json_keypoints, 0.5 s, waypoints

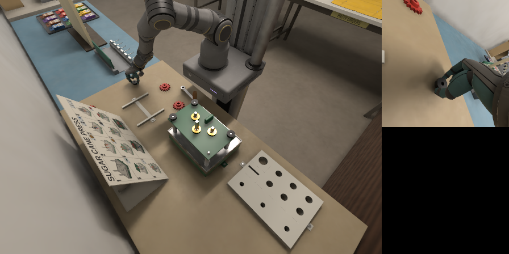R 347 -331 16, 0 0 -100, 57 -82 0, 14, tips 13 19 104, 13 55 105, 6 37 61. Base. Camera 654 456 718, -38 -40 -83, -71 70 -1
{"arm": {"points": [347.6, -331.0, 135.6, 337.7, -317.2, 15.6, 357.0, -345.0, 15.6], "thumb": [13.1, 19.2, 104.3], "index": [13.3, 54.7, 105.1], "middle": [5.7, 36.7, 60.7]}, "base": [0.0, 0.0, 0.000]}

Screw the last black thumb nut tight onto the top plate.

{"arm": {"points": [347.6, -330.8, 135.7, 341.5, -322.7, 15.7, 353.1, -339.3, 15.7], "thumb": [14.1, 34.1, 100.4], "index": [15.0, 42.4, 101.4], "middle": [5.7, 36.7, 56.4]}, "base": [0.1, 0.2, 0.000]}
